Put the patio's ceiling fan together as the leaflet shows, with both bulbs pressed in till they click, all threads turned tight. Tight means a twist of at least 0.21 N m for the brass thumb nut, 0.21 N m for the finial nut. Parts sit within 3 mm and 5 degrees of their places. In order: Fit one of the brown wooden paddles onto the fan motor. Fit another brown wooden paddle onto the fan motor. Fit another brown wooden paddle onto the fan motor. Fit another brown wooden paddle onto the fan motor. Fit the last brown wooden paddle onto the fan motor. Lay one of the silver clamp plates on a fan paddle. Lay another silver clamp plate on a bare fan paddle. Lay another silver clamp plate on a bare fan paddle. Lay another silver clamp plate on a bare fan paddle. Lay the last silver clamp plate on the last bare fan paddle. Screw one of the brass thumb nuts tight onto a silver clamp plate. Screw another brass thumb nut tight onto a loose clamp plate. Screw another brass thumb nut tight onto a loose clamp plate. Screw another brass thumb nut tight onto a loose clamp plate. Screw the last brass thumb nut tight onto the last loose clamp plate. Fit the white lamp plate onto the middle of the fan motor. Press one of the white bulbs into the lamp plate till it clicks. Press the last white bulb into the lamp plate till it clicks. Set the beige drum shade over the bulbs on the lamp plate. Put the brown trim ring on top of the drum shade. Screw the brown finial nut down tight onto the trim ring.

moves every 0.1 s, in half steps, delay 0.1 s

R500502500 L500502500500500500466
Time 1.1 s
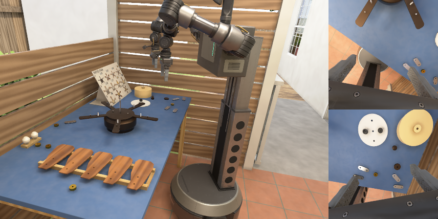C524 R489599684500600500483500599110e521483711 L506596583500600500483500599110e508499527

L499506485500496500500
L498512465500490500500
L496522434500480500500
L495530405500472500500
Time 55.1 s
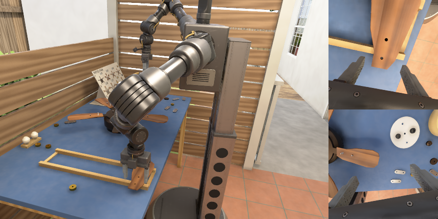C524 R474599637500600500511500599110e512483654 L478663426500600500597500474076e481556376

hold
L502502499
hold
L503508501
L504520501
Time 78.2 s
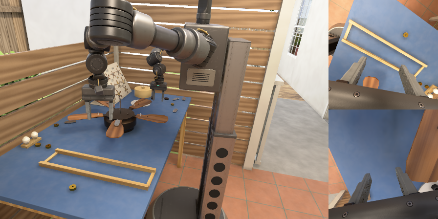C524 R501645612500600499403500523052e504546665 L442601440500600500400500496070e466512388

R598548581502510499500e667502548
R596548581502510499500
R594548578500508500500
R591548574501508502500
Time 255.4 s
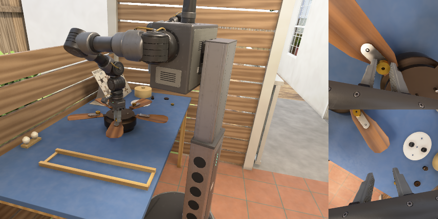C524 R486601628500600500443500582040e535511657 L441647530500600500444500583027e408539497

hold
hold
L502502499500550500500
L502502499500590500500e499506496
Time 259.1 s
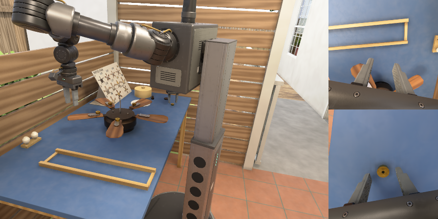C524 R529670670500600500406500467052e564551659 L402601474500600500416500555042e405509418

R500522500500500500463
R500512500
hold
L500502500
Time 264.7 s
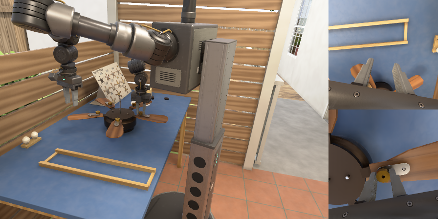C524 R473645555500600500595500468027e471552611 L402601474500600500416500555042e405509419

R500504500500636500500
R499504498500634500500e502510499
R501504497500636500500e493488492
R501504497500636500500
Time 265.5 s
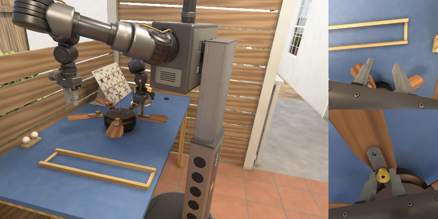C524 R473645555500600500448500415027e471551610 L402601475500600500416500555042e405509419

R499504498500634500500e495490498
R499504498500636500500
R499504498500636500500
R499504498500636500500e499502498
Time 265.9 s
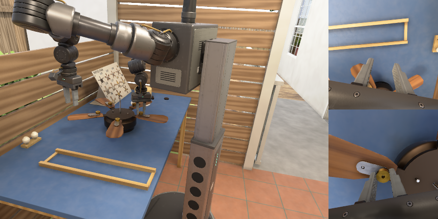C524 R473645555500600500401500486027e470551610 L402601475500600500416500555042e405509419

R499504498498636501500e496488493
R499504498500636500500
R499504498500636500500
R500504500498628501500e506510506
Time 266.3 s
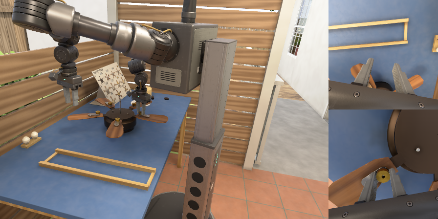C524 R473645555500600500427500569027e470550609 L402601475500600500416500555042e405509419

R500504500498586501500
R500504500500540500500
R500504500500508500500
hold
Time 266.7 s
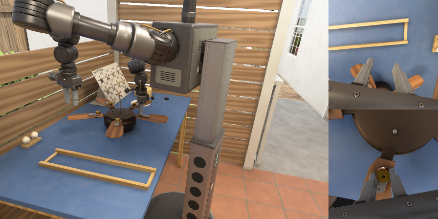C524 R473645555500600500479500598027e471552610 L402601474500600500416500555042e405509419

hold
R500504500500450500510
R500504500500400500500
R500504500500368500500
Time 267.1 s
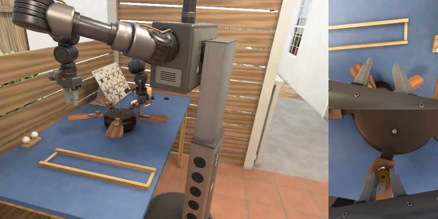C524 R473645555500600500473500596027e471552610 L402601474500600500416500555042e405509419

R500502500500366500500
R500502500500366500500e492478494
R500502500500366500500
R500500500500366500500
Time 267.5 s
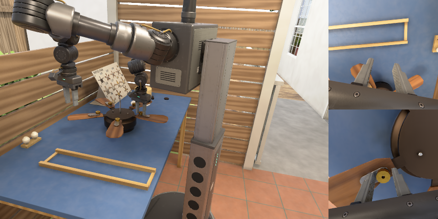C524 R473646555500600500409500541037e470550609 L402601475500600500416500555042e405509419

R500502500500366500500
R500502500500366500500e493482492
R500502500500366500500
R500500500500366500500
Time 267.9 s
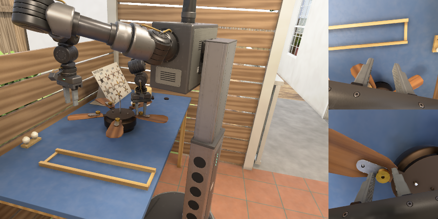C524 R473646555500600500410500456037e469547608 L402601475500600500416500555042e405509419

R502502499500366500500e493480492
R500502500500366500500
R500502500500364500500
R500502500500366500500
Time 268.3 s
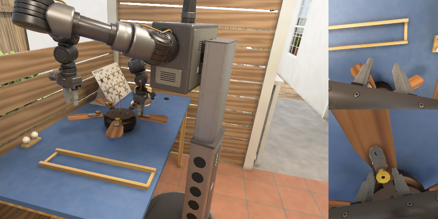C524 R473646555500600500477500403037e467543606 L402601475500600500416500555042e405509419

R500502500500366500500e492478490
R500502500500366500500
R501502502500364500500
R502502499500366500500e501502504
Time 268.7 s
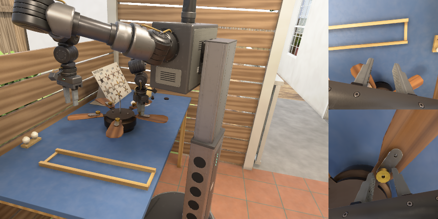C524 R472646555500600500561500421037e466540604 L402601475500600500416500555042e405509419

R500502500500366500500
R500502500500366500500
R501502502500368500500
R500502500500366500500e501500504
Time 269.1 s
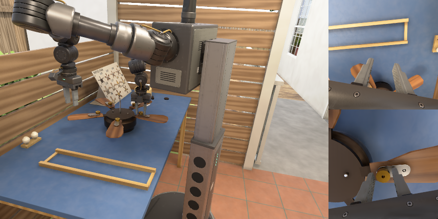C524 R473646555500600500600500496037e466539604 L402601475500600500416500555042e405509419

R500502500500366500500e504508507
R500502500500366500500
R501502502500382500479
R500502500500464500500
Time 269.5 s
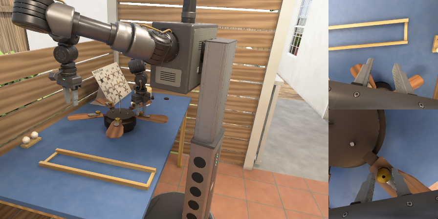C524 R473646555500600500566500575037e466540604 L402601474500600500416500555042e405509419

R500502500500558500500
R500502500500618500500
R500502500500634500500e504512507
R500502500500636500500
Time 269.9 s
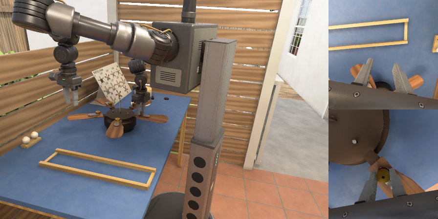C524 R473646555500600500575500566027e467541605 L402601475500600500416500555042e405509419

R499502498500636500500
R499502498500636500500
R499502498500634500500
R499502498500636500500e504512507
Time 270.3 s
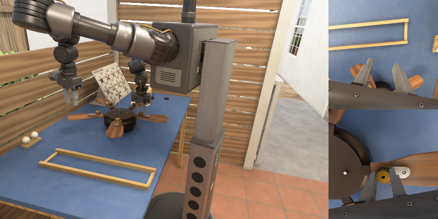C524 R473646555500600500599500484027e468544607 L402601475500600500416500555042e405509419

R499502498500634500500
R499502498500634500500
R499502498500636500500
R499502498500634500500e505512509
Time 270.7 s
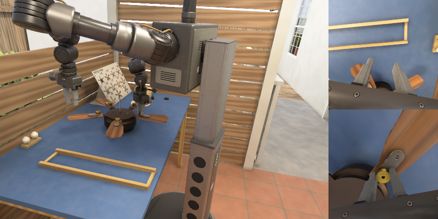C524 R473646555500600500549500413027e469547608 L402601475500600500416500555042e405509419

R499502498500636500500
R500502500500636500500
R500502500498634501500
R500502500501636502500e504510507
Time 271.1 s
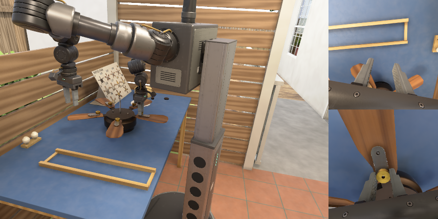C524 R473646555500600500463501407027e470550609 L402601475500600500416500555042e405509419

R500502500501636502500
R500502500501636502500e495488498
R500502500500634500500e495486498
R500502500500636500500
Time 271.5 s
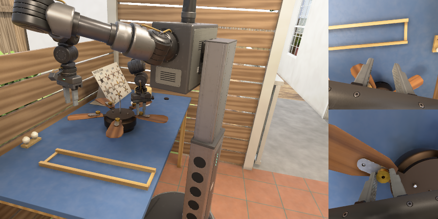C524 R473646555500600500405500470027e471552610 L402601475500600500416500555042e405509419

R500502500500636500500
R500502500501634502500e501502502
R500502500501636502500e494486494
R500504500500636500500
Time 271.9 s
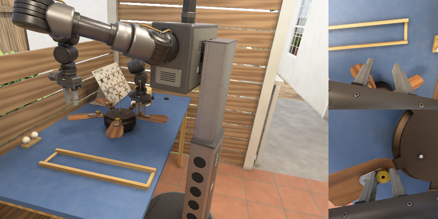C524 R473646555500600500423500564027e471551610 L402601475500600500416500555042e405509419

R500504500500626500500e501500502
R500502500500584500500
R500502500500540500500
hold
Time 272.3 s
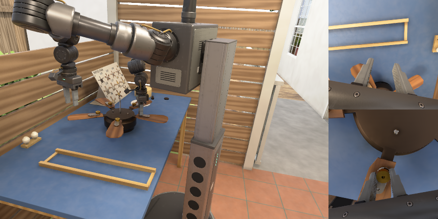C524 R473646555500600500481500598027e471551610 L402601475500600500416500555042e405509419

hold
hold
R500502500500450500510
R500502500500400500500
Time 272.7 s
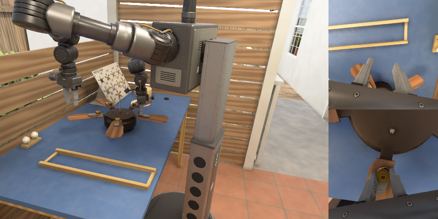C524 R473646555500600500484500599027e471551610 L402601475500600500416500555042e405509419

R500502500500368500500
R500502500500366500500e492482490
R500502500500366500500
R500502500500366500500
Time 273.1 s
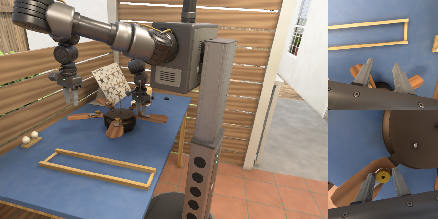C524 R473646555500600500422500563037e470550609 L402601475500600500416500555042e405509419

R502502499500364500500e493484492
R502502499500366500500
R500502500500366500500e492480488
R500502500500366500500
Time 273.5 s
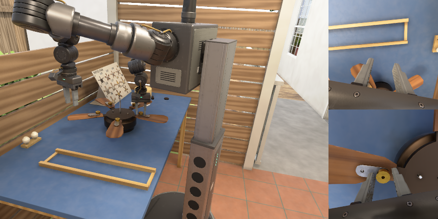C524 R473646555500600500402500479037e469547608 L402601475500600500416500555042e405509419

R500502500500366500500
R501502502500366500500e494480494
R501502502500366500500
R500502500500364500500
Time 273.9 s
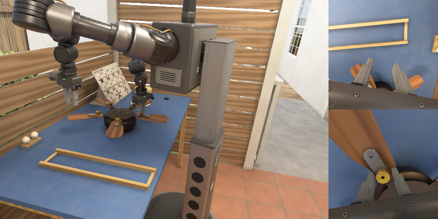C524 R473646555500600500454500411037e467544606 L402601475500600500416500555042e405509419

R501502497500364500500e492480490
R500502500500364500500
R501502502500364500500
R500502500499364498500e502502506
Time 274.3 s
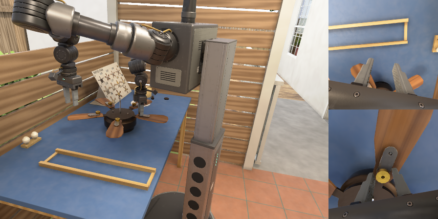C524 R473646555500600500550501413037e466540603 L402601474500600500416500555042e405509419

R500502500499366498500
R500502500500364500500
R501502502500366500500e499496498
R502502499500366500500e502504506
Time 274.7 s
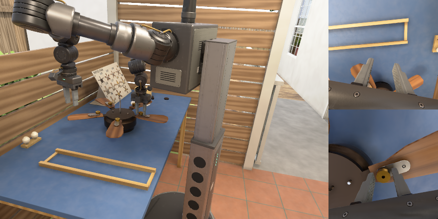C524 R473646555500600500596500474037e466540604 L402601475500600500416500555042e405509419

R500502500500366500500
R500502500500364500500
R500502500500364500500
R500502500500380500479
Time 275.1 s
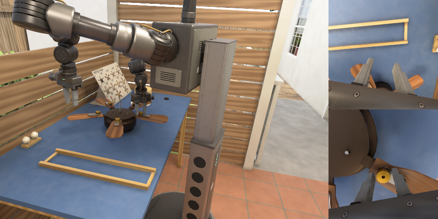C524 R473646555500600500582500558037e466540604 L402601475500600500416500555042e405509419

R500502500500462500500
R500502500500558500500e501502504
R500502500500618500500
R500502500500634500500
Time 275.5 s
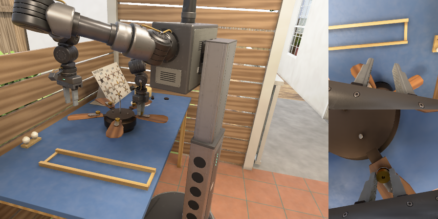C524 R473646555500600500560500580027e466539603 L402601474500600500416500555042e405509419

R500502500500636500500
R500502500500636500500e506514511
R500502500500634500500
R500502500500636500500
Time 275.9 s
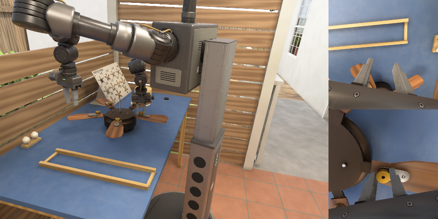C524 R473646555500600500600500494027e467543606 L402601475500600500416500555042e405509419

R500502500500634500500
R500502500500634500500e505510509
R500502500500636500500
R500502500500634500500
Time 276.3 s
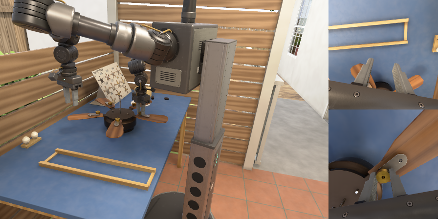C524 R473646555500600500567500425027e468546607 L402601475500600500416500555042e405509419

R500502500501636502500
R500502500501636502500
R500502500500634500500e505512502
R500502500500636500500
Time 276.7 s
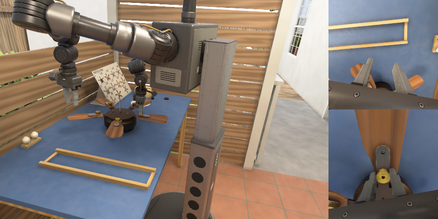C524 R473646555500600500474500404027e470550609 L402601475500600500416500555042e405509419

R500502500500636500500
R500502500500634500500
R500502500500636500500
R500502500500636500500e499498496
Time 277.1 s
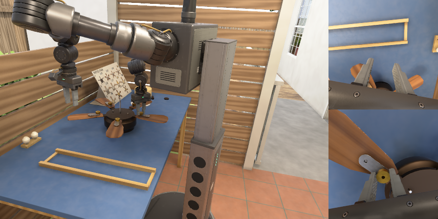C524 R473646555500600500414500450027e471552610 L402601474500600500416500555042e405509419

R500502500500636500500e494484494
R500502500500634500500
R500502500500634500500e503506501
R500502500500634500500
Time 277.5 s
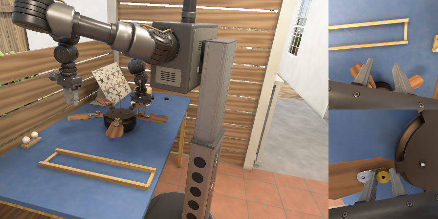C524 R473646555500600500411500546027e471552610 L402601474500600500416500555042e405509419

R500502500500636500500e503506501
R500502500500628500500e494486496
R500502500500588500500
R500502500500542500500
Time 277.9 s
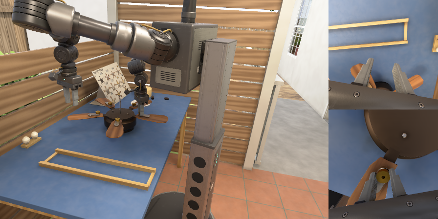C524 R473646555500600500467500594027e471553610 L402601475500600500416500555042e405509419

hold
hold
hold
R500502500500450500510
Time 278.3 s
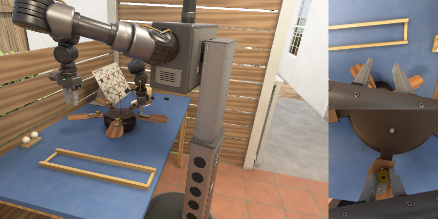C524 R473646555500600500485500599027e471552610 L402601475500600500416500555042e405509419

R500502500500400500500e493484492
R500502500500368500500
R500502500500364500500
R500502500500364500500e493482492
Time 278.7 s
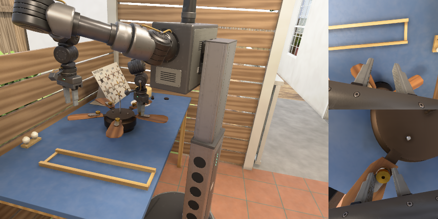C524 R473646555500600500439500579037e470550609 L402601475500600500416500555042e405509419

R502502499500366500500
R500502500500366500500
R500502500500366500500e492480490
R500502500500366500500
